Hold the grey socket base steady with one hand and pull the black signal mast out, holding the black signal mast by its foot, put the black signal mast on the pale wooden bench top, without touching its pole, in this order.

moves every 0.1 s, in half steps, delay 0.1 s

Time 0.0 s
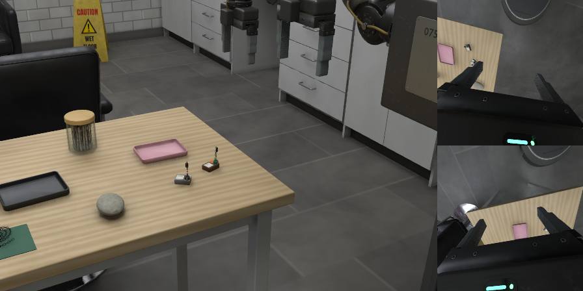C526 R513600584500600500548500412110e551513631 L539576491500600500548500412110e604499464

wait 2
R500500503
R498500509499500501500
R495500514495500503500
R495500520493500505500
R494500524492500506500e523516534
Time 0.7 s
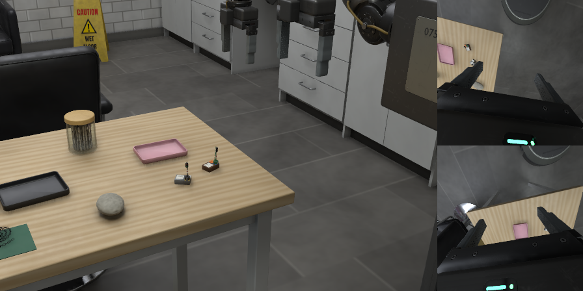C526 R512600586499600498548498412110e553516635 L539576491500600500548500412110e604499464

R493502529490498505500e526520540
R493506532489498506500e528528544
R493510532488498508500e527540551
R493516532485496508500e528548552
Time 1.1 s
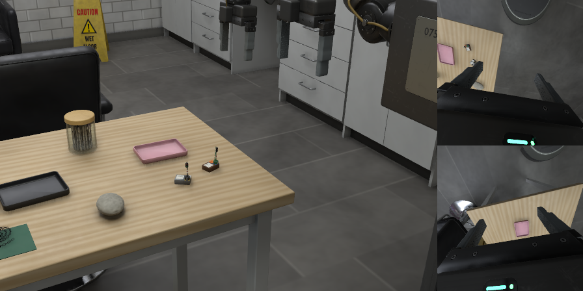C526 R511601591495599491549494413110e558521643 L539576491500600500548500412110e604499464

R493520529485494508500
R493526523484490509500
R491530516484488509500
R491536508484486509500
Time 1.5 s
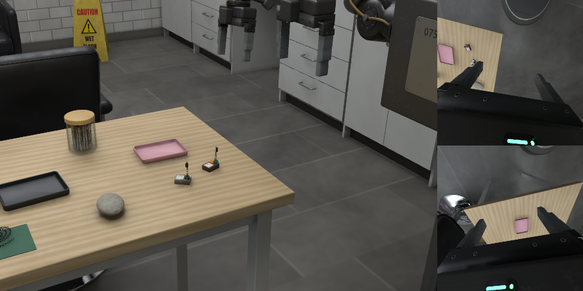C526 R510605597490597479554488417110e563533654 L539576491500600500548500412110e604499464

R490540499484484509500e505582539
R488542487482480511500e496590534
R486542474482476511500e487594526
R484542461484472512500e477586511
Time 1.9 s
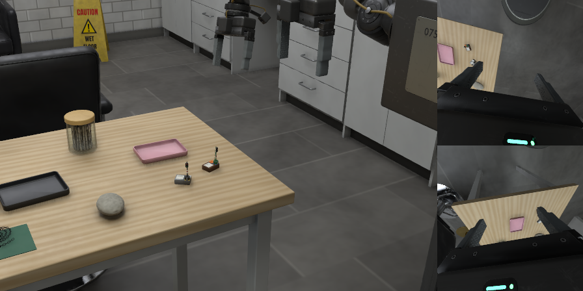C526 R507613596487593466564482426110e563550660 L539576491500600500548500412110e604499464

R483540450487468515500e469588505
R482534439488466516500e460582494
R480528429490464518500e451572483
R479522425491462519500e446558476
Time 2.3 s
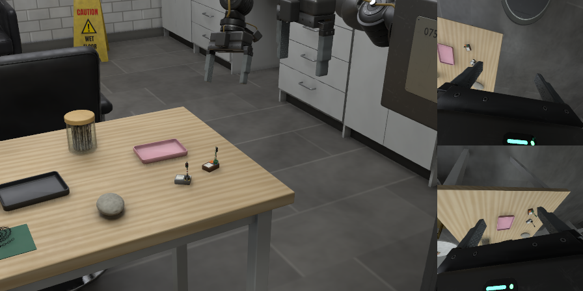C526 R504620586487588455581483443110e555566659 L539576491500600500548500412110e604499464

R479516422495460520500
R478510419497460521500 L501500499
R481504419498460523500e440526459 Le499500499
R483496420500460524500e444514458
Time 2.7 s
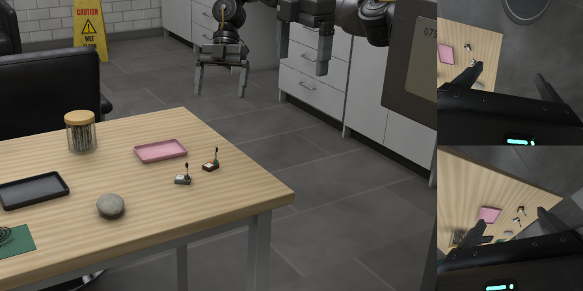C526 R500623571489585448594493467110e544574652 L539576491500600500548500412110e604499464

R482488425504462525500e444500455
R485486430507462525500e445496451
R484484437507466525500e452486455 Le499502501
R486482444508468524500e458478457
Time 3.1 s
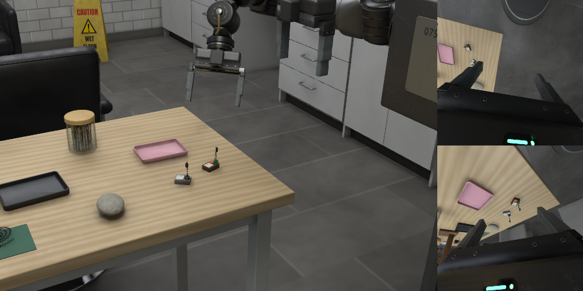C526 R497622557488584448599509493110e533573643 L539576491500600500548500412110e604499464

R487480451508472524500e464476460
R489480461508476521500e470480465
R490482467508480518500e474480472
R491484474508482515500e480476477
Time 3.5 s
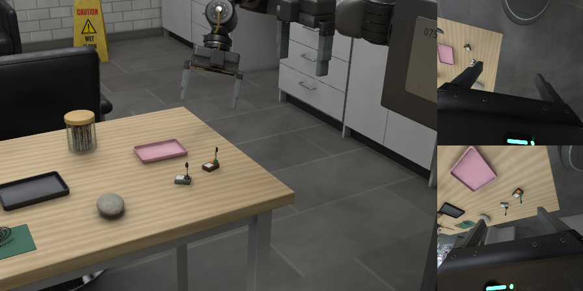C526 R494618548485585450596524512110e527569636 L539576491500600500548500412110e604499464

R492486479506486514500e486476480
R493488483506488511500
R497492489503492508500
hold
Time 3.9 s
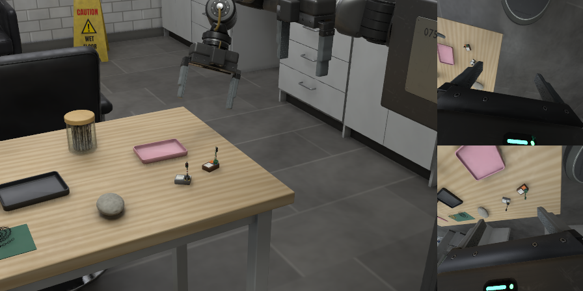C526 R492616544482586452592531522110e524566633 L539576491500600500548500412110e604499464

hold
hold
R495504493504492498500 L492510506507486501500
R491508484507482498500 L484522512514472502500
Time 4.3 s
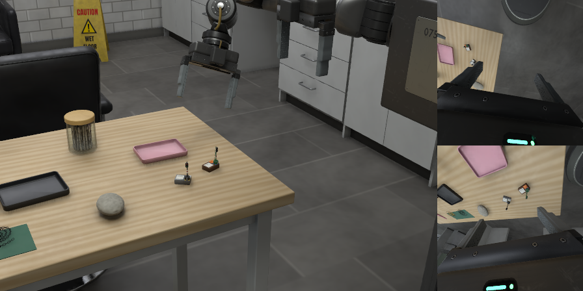C526 R492615543482586452592532523110e524566632 L539576491500600500549500413110e603500463

R486514474510472498500 L474534517523460502500
R483516471513466498500e470482452 L467538519527454503500
R483518471514464499500e470472444 L466540523529450504500
R483516471514464499500e471464439 L466540523530448505500
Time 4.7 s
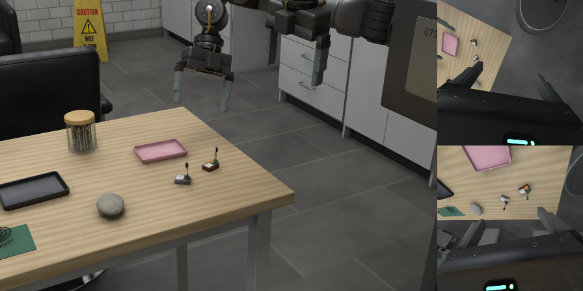C526 R490618539491589455587529540110e520564626 L535581494497599512567511427110e598505455

R483516471514462499500e472466438 L467540525530446505500
R480516471513462498500e473464431 L463540523531446504500
R480518471513462498500e476464425 L462542525531448504500
R479518473514464499500e478460419 L460540523530448505500
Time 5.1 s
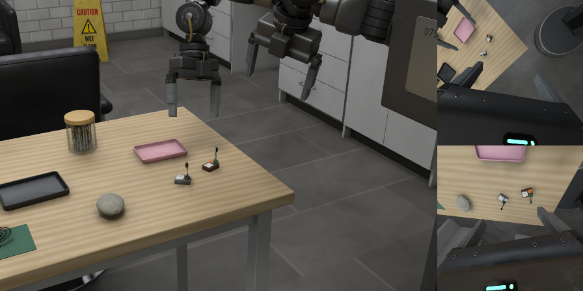C526 R486621533504593463572523565110e513556610 L527590499486594531589526463110e589518439

R479516473514462499500e481462413 L463540523530446505500
R481514473514462499500e484466410 L463538521529446504500
R481516473514464499500e486472404 L464540519529448504500
R480518474514464499500e490472397 L463540521530448505500
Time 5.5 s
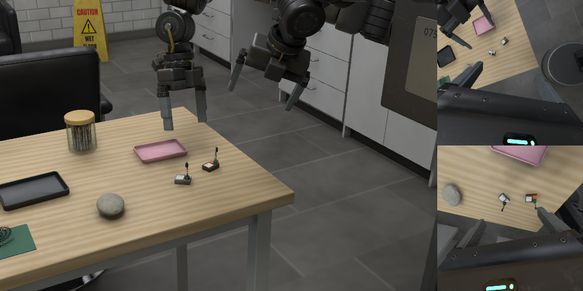C526 R482625528513596474553515583110e510549592 L519598504470586541595532502110e585530431

R479518476514464499500 L461540519530448505500
R479516476514462499500 L461538519531446504500
R479518476514464499500 L463538518530446503500
R480520477513468498500 L463540518529448504500
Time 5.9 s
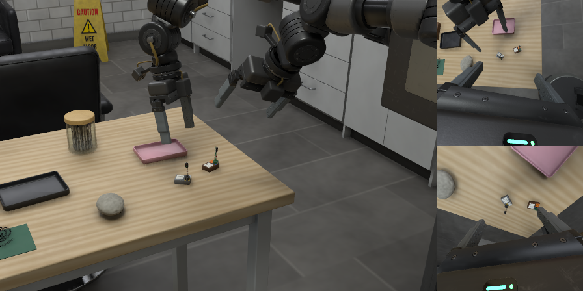C526 R478628523519597487531507595110e510547572 L512606507453577543586529542110e580542428

R485526481510474498500 L461540516529448504500
R488530487507480501500 L461538516530448505500e477552520
R494532492504488501500 L463538515530446505500
R497530497 L464540516527446506500
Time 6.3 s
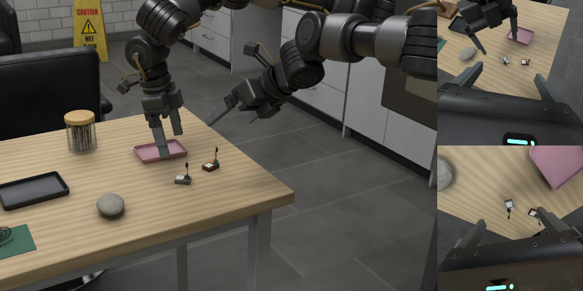C526 R475633520521598497514500599110e510550558 L504614510436567538565520574110e576552431

R500524500 L465542515526448504500
R500518500500500500500 L464544513526454504500
L465550512521462503500
L466554508516470503500
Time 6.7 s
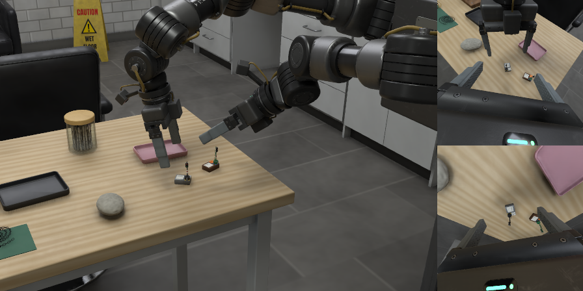C526 R474638520521598497513500599110e510552558 L497622513424560526536506593110e571564439

L472554507509482502500
L478550507504490501500
R500500500 L483540504
L489526503
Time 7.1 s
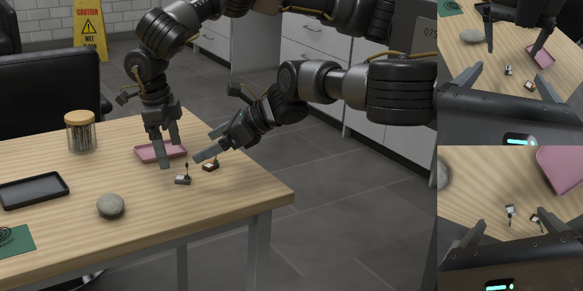C526 R474638519521598497513500599110e510552558 L491632515421558520525500597110e570573444

hold
L500504500
hold
hold
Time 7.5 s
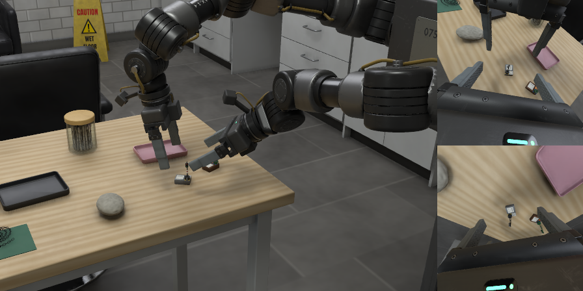C526 R474638519521598497513500599110e510552557 L490635515421558520525500597110e570574445

L500500500
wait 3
R503512500500500500483 L496506502500500500490
R507526498500498500460 L490514502501500501476
R510540498500498500460 L486522504
R510544498500500500460 L485524502500500500467
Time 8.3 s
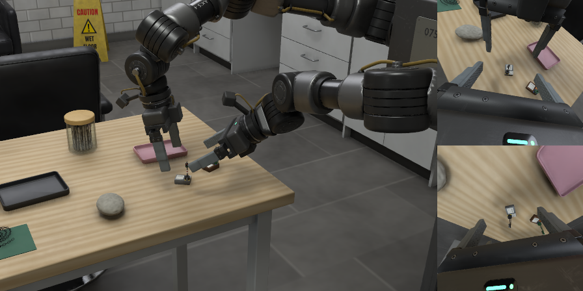C526 R475641519521598498513500599100e509555558 L489636515421557520525500597097e570576446

R510544498500500500460 L483526504
R510540501500500500468 L483526504500502500482
R508534500 L486524504
R507528498 L487522502501500501497
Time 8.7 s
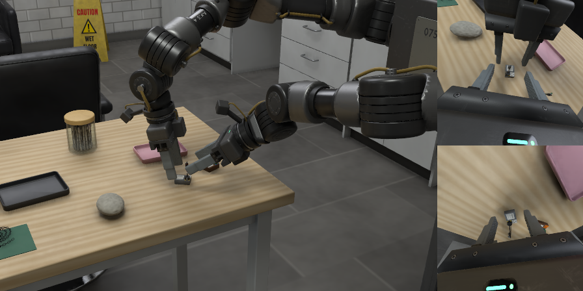C526 R477649519521598498513500599047e508560559 L486642516421558521525500597058e569579448

R505518497 L490516502
R503512500 L493512502500500500500
hold
hold
